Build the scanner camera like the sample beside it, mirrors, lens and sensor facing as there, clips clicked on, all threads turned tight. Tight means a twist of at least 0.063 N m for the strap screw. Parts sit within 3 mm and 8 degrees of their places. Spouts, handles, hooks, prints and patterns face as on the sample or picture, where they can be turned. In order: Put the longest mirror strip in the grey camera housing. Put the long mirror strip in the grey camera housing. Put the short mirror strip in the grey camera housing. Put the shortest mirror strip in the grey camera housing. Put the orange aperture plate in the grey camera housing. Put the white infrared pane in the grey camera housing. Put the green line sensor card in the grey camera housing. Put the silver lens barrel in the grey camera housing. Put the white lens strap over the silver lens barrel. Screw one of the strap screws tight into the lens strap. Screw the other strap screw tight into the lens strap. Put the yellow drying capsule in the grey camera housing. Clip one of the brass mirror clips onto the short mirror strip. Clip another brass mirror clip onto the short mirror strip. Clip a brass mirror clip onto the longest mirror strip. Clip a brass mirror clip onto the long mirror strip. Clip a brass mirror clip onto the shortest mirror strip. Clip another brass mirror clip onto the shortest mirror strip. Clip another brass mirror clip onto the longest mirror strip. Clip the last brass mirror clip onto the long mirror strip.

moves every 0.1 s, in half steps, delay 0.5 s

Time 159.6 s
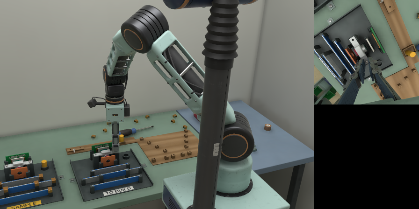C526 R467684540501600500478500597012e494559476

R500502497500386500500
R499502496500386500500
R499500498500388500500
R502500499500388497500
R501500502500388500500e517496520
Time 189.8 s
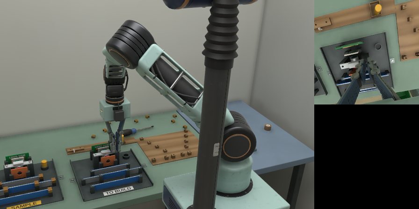C526 R467684540500600500591500542007e485567468

R500502500500400500500
R499502498500398500500
R499502498500400500500
R502502499500402500500
R503502500500400500500e522484523
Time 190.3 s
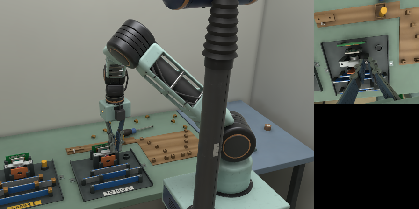C526 R467683540501600500581500559012e486566469

R503502500500398500500
R500502500500400500500
R499502498500402500500
R497502497500398500500
R499502496500398500500
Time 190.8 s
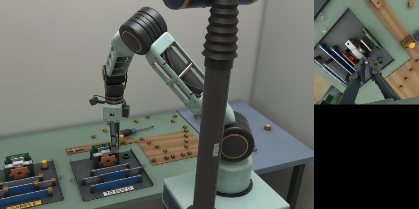C526 R467683540501600500500500600011e494560477

R499504498500400500500
R499504498497418500488
R499504496497458500500
R500502497500488500500
R499502498
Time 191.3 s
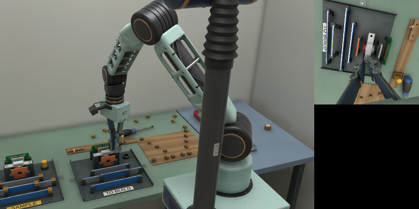C526 R467684540501600500419500558012e500556483

hold
hold
hold
hold
R499502498500550500500
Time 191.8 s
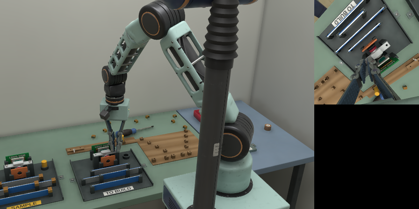C526 R467684540500600500400500505007e504554487

R499502498500600500500e473512473
R499502498500620500500
R498502501500614500500
R500502503500586500500
R501502502500558500500
R501502502500544500500
R501502502500540500500
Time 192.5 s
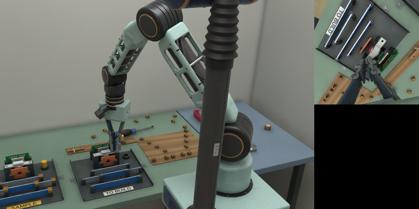C526 R467684540501600500408500539007e502555485

R501502502500540500500
R500502500500542500500e484512484
R500502500500542500500
R500502500502542499500
R500502500500540500500
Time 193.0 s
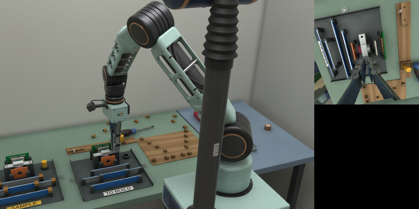C526 R467684540500600500456500590007e497557480

R500502500500540500500
R500502500500540500500
R500502500500546500500
R500502500500574500500
R500502500499596498500
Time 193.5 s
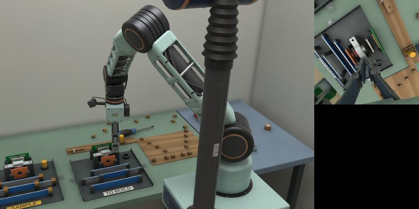C526 R467684540500600500492500600007e494559477

R500502500500566500500
R500502500500526500500
hold
hold
R500502500500518500500
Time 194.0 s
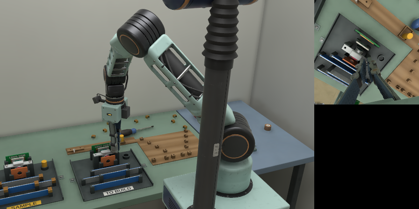C526 R467684540500600500538500593007e491562473

R500502500500532500500
R500502500500538500500
R500502500499536498500
R500502500499528498500
R500502500500520500500
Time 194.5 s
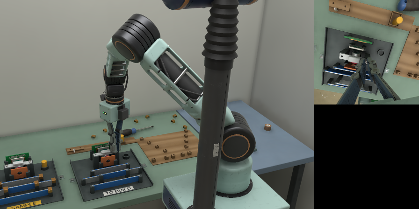C526 R467684540500600500563500578007e489564471

R500502500500516500500e491508489
R500502500500514500500
R500502500500512500500
R500500500500498500500
hold
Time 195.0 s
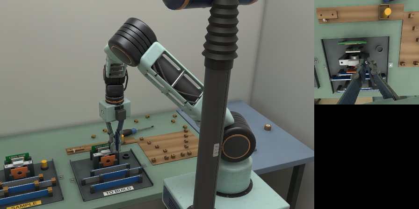C526 R467684540501600499582500557007e487566470

hold
hold
hold
R500500500500500500510
R500500500500500500505
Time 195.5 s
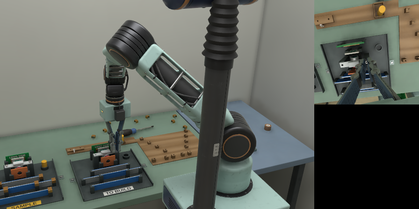C526 R467684540500600499587500550007e486567469

hold
hold
R498498501
R498486501500498500500
R497476503500492500510
R490472503500476500500
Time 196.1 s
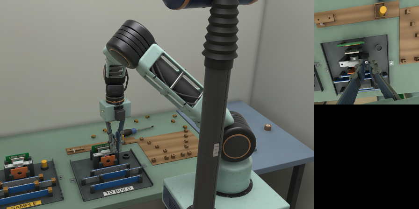C526 R467683540500600500586500551012e486567469

R479474507500458500500
R471482511500440500500
R466488515500426500500
R462492516500420500500
R463496515500420500500
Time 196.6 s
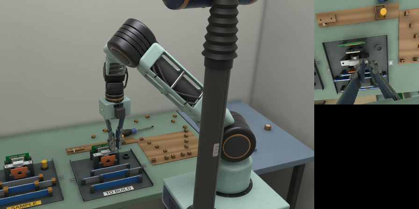C526 R467681540500600500585500553014e487566468

R463500515501420502500
R463502515500418503500
R463502515498418501500e496510529
R463504515500420500500
R462508516501420502500
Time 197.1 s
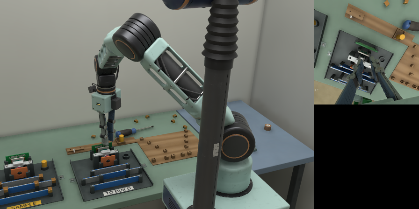C526 R459676543501600500541500591022e489563473

R462508516501418502500
R462508516501418502500
R462510516500418500500
R464510517500420500500
R463512515498418501500
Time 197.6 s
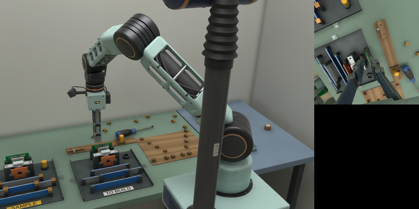C526 R449676547501600499466501594022e488566482

R462514513500418503500
R463516515501420502500
R464518517501422502500
R466520515500426500500e488534526
R471520511500440500500
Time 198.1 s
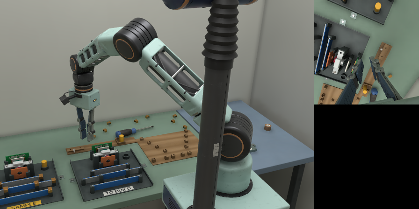C526 R438679552501600500410501543022e487570491

R478522508500452500500
R487520506501468502500
R493518504501482502500
hold
R498502501
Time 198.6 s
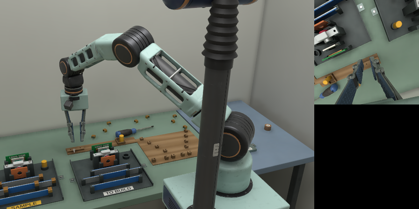C526 R428684556501600500405501470022e485578500

R500498500498500501500
R500500500
R500500500500500500500
R499502498
R500512500
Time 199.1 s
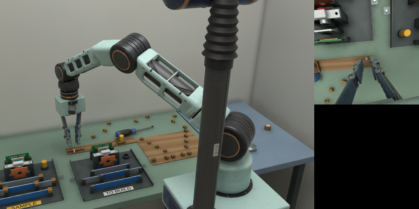C526 R425688557501600501416501446022e483583503

R501524502
R501528502
R500526500
R500518500
R500512500
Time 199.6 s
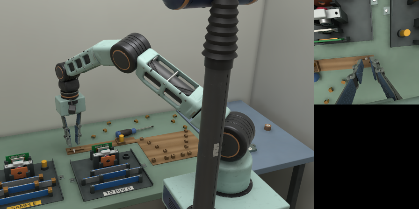C526 R425688557501600500416501446022e483583503

R500508500
R500508500
hold
R500502500
R500502500500500500490
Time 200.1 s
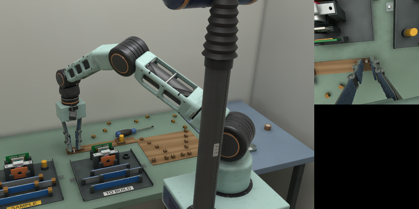C526 R425695558501600500416501446022e482586504

R500502500500500500490
R500502500500500500480
hold
R500500500
hold
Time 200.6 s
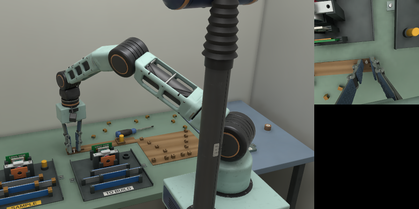C526 R425696558501600500416501446022e482586504

hold
hold
R500484500
R502470499500498500500
R505466496500484500500
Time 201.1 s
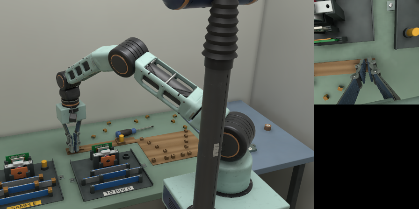C526 R425696557501600500416501446007e482587504

R506470492500466500500
R513474487499446498500
R517472483499430498500
R522474482500420500500
R522476479500414500500
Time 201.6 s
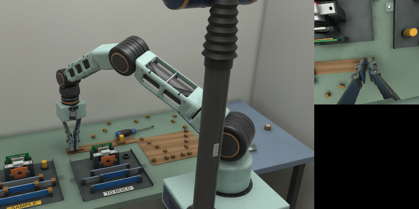C526 R425693557500600500416501445007e483585504

R520480481499416498500
R520482481499414498500e524472498
R522484479499414498500e526472497
R521484478500414500500
R520484481500416500500
